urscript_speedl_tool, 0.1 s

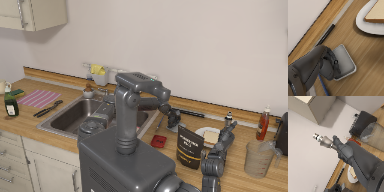R 351 622 970, -19 -26 95, 98 -6 18, 0, tips 64 96 78, 23 43 57, 5 43 52, -12 41 46, -28 38 49. L 205 866 1327, 1 100 2, -71 2 -71, 4, tips 17 -33 106, 18 -61 107, 6 -43 70, -9 -41 63, -22 -39 57. Base. Camera 865, 1 45 90, 100 -2 0

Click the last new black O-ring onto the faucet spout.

speedl(in_tool([0.000, 0.000, 0.000, 0.00, 0.00, 0.00]), a=5) # right
rq_move(255) # right
set_thumb([0.000, 0.000, 0.000]) # right
set_index([0.000, 0.000, 0.000]) # right
set_middle([0.000, 0.000, 0.000]) # right
set_ring([0.000, 0.000, 0.000]) # right
set_little([0.000, 0.000, 0.000]) # right
speedl(in_tool([0.000, 0.000, 0.000, 0.00, 0.00, 0.00]), a=5) # left
rq_move(247) # left
set_thumb([0.000, 0.000, 0.000]) # left
set_index([0.000, 0.000, 0.000]) # left
set_middle([0.000, 0.000, 0.000]) # left
set_ring([0.000, 0.000, 0.000]) # left
set_little([0.000, 0.000, 0.000]) # left
set_base([0.000, 0.000, 0.00])
